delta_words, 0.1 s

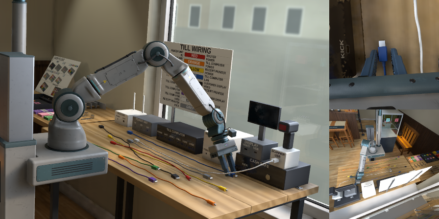R 305 573 1721, 36 89 -29, -77 10 -63, 25. Base. Camera 1410, 1 19 98, 100 -7 0

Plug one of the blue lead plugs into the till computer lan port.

R down 2 away 1 tipaway 0 close 1 B500500500
